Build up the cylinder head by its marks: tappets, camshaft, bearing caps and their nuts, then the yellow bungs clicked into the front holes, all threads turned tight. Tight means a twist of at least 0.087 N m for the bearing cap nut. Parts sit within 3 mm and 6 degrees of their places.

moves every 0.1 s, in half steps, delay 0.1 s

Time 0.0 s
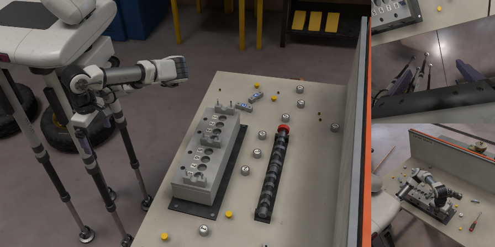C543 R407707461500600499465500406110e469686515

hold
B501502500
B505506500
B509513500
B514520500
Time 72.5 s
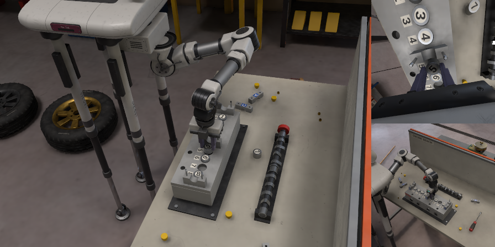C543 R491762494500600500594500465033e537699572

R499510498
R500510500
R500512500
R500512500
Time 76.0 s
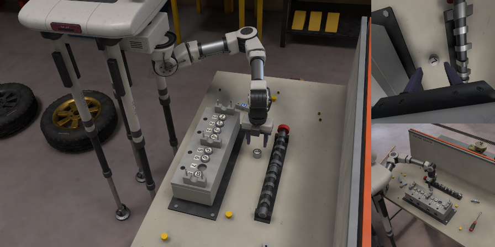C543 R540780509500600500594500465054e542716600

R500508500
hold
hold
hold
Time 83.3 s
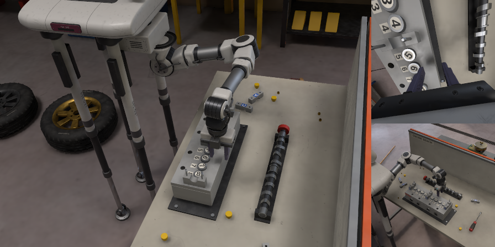C543 R503760480500600500594500465044e536703565

R599522525
R599522525
R599524525
R599524525
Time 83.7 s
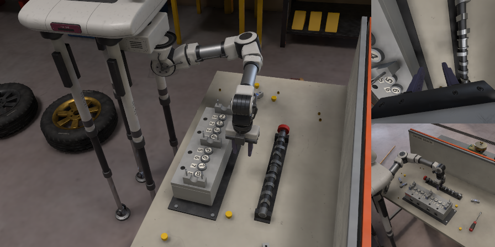C543 R522764485500600500594500465044e540707576

R599524525
R596524525
R590528524
R567530518500500500500
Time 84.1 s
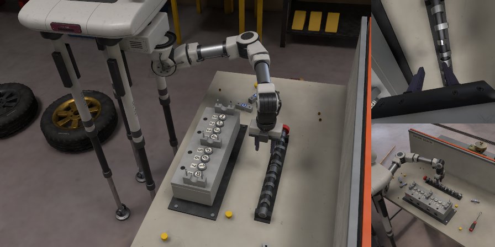C543 R544769491500600500594500465044e541711583

R534534508
R511530502
R503518501
R500508500
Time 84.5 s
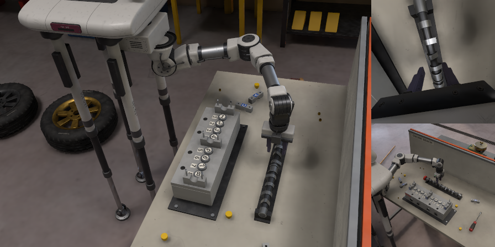C543 R555776494500600500594500465044e542715584

hold
hold
hold
R500514500
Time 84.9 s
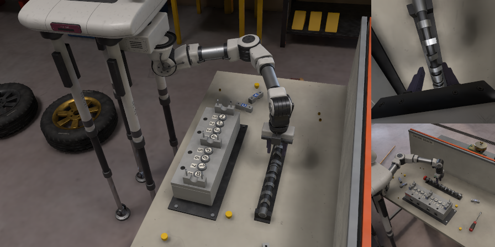C543 R556777494500600500594500465044e542716584

R502528499
R502536499
R500536500
R498536501
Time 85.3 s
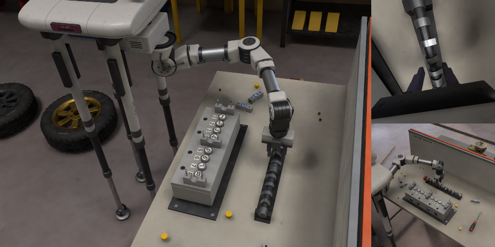C543 R556783494500600500594500465044e542718584

R500534500
R500532500
R500530500
R500518500
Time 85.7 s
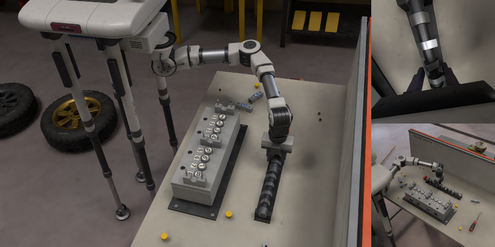C543 R556790494500600500594500465044e543722584

R500506500
hold
R500500500500498500466
hold
R500500500500500500500
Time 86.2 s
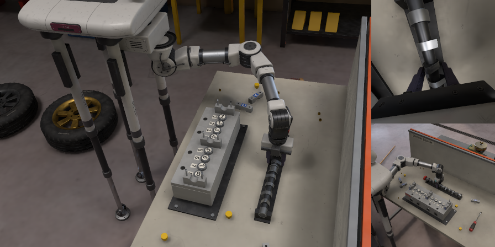C543 R556792494500600500594500466044e543723584

hold
hold
hold
hold
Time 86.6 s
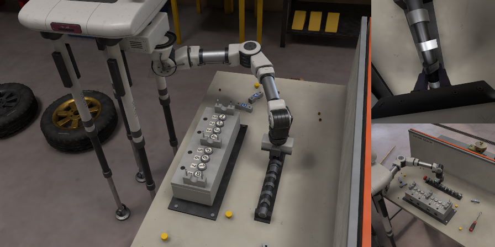C543 R556792494500600500594500466023e543723584

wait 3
R497498499493500504500
R496496498487500506500
R496494498483500507500
R498490497481500508500
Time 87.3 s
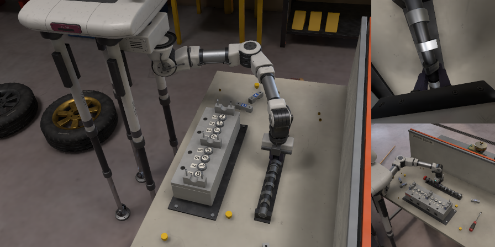C543 R556792494499600498594500465023e543724586

R498488497481500508500
R498484497481498508500
R498470497486498504500
R499450498
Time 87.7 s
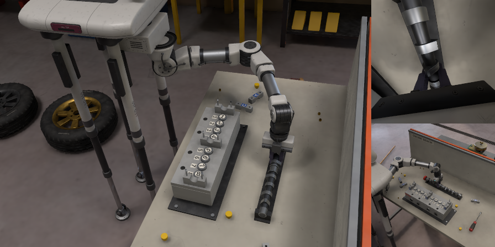C543 R556792493495599486594500465023e543727592

R499422498
R500396500494500502500
R500388500
R500392500
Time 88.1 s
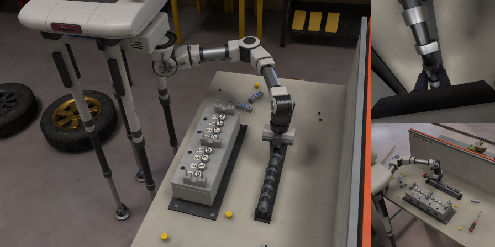C543 R555783493494598484594500466023e543721593

R500400500
R499400498e496470498
R497400499e495468496
R494400502e493462500
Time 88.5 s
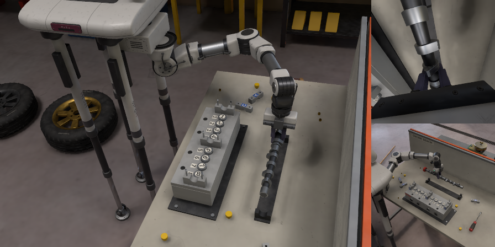C543 R556763493494598483594500466023e542712592

R475410509e492462510
R453422517e493466522
R436448526e495476535
R425470531e496486541
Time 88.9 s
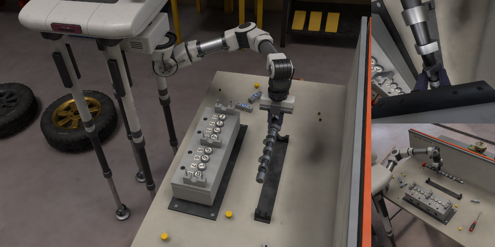C543 R551744495494598483594500466023e541705593

R419484533e496492541
R417486531e496492537
R416488532e495492535
R417488534e494492531
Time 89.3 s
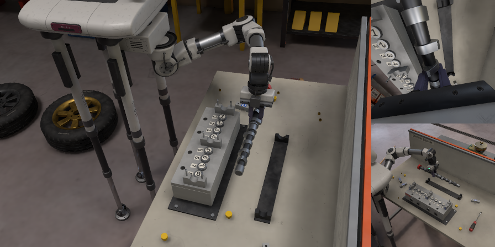C543 R534741501494598483594500466023e539702601

R416488532e494494528
R417488531e493490526
R417488531e493490522
R420492532e495494518
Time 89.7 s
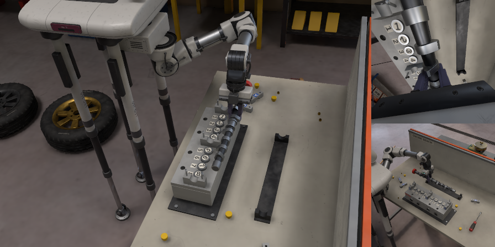C543 R516741508494598483594500466023e538699606

R430512528e498502516
R441532523e501510512
R464538514e503516508
R486532504e504518507
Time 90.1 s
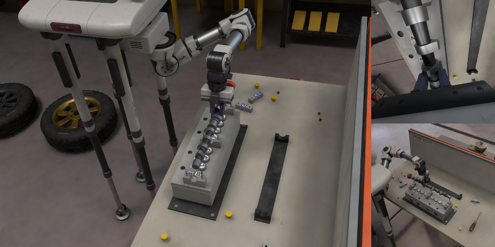C543 R501746514494598483594500466023e537698608

R497516499e503516505
R500502500e502512506
R498492501e499506506
Re498502508
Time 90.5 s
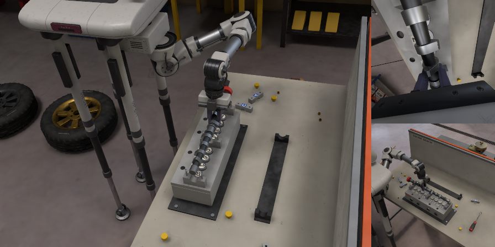C543 R499753514494598483594500466023e538701608

R498488501494500502500
R500488500
hold
hold
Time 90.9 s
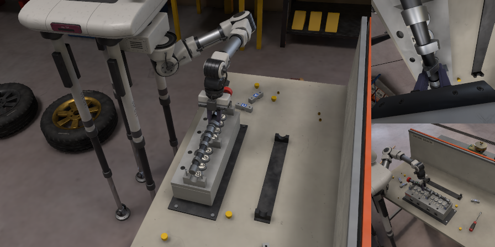C543 R499753515493598483594500466023e538701609

R499498498494502502500
R499508498
R500516500
R498516501
